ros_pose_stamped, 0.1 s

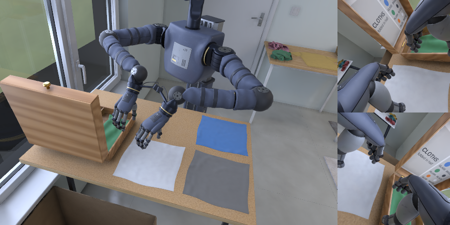R 548 99 928, 0 0 -100, 95 30 0, 72, tips 15 3 124, 21 90 126, 4 90 125, -13 90 122, -28 92 108. L 547 240 927, 1 0 -100, -97 22 -1, 72, tips 15 -3 124, 21 -90 125, 4 -90 125, -13 -91 122, -27 -92 108. Base. Camera 1035 744 1569, -62 -53 -58, -70 71 9
right_pose: {position: {x: 0.5477, y: 0.0994, z: 0.9277}, orientation: {x: 0.592, y: 0.806, z: -0.002, w: 0.001}}
right_gripper: {position: 0.0721}
right_thumb: {thumb_x: 0.0150, thumb_y: 0.0031, thumb_z: 0.1243}
right_index: {index_x: 0.0209, index_y: 0.0903, index_z: 0.1259}
right_middle: {middle_x: 0.0039, middle_y: 0.0900, middle_z: 0.1255}
right_ring: {ring_x: -0.0126, ring_y: 0.0904, ring_z: 0.1218}
right_little: {little_x: -0.0279, little_y: 0.0921, little_z: 0.1077}
left_pose: {position: {x: 0.5473, y: 0.2398, z: 0.9274}, orientation: {x: -0.623, y: 0.782, z: -0.002, w: 0.004}}
left_gripper: {position: 0.0719}
left_thumb: {thumb_x: 0.0149, thumb_y: -0.0032, thumb_z: 0.1239}
left_index: {index_x: 0.0208, index_y: -0.0901, index_z: 0.1252}
left_middle: {middle_x: 0.0039, middle_y: -0.0902, middle_z: 0.1254}
left_ring: {ring_x: -0.0128, ring_y: -0.0910, ring_z: 0.1217}
left_little: {little_x: -0.0274, little_y: -0.0919, little_z: 0.1082}
base: {forward: 0.0000, left: 0.0000, turn_left: 0.000}

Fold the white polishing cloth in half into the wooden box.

right_pose: {position: {x: 0.5560, y: 0.1192, z: 0.9213}, orientation: {x: 0.555, y: 0.832, z: 0.002, w: 0.003}}
right_gripper: {position: 0.0720}
right_thumb: {thumb_x: 0.0150, thumb_y: 0.0030, thumb_z: 0.1243}
right_index: {index_x: 0.0209, index_y: 0.0905, index_z: 0.1258}
right_middle: {middle_x: 0.0039, middle_y: 0.0902, middle_z: 0.1255}
right_ring: {ring_x: -0.0126, ring_y: 0.0906, ring_z: 0.1218}
right_little: {little_x: -0.0278, little_y: 0.0914, little_z: 0.1081}
left_pose: {position: {x: 0.5348, y: 0.2658, z: 0.9211}, orientation: {x: -0.669, y: 0.744, z: -0.001, w: 0.002}}
left_thumb: {thumb_x: 0.0149, thumb_y: -0.0033, thumb_z: 0.1239}
left_index: {index_x: 0.0208, index_y: -0.0900, index_z: 0.1251}
left_middle: {middle_x: 0.0039, middle_y: -0.0904, middle_z: 0.1254}
left_ring: {ring_x: -0.0127, ring_y: -0.0906, ring_z: 0.1217}
left_little: {little_x: -0.0274, little_y: -0.0918, little_z: 0.1088}
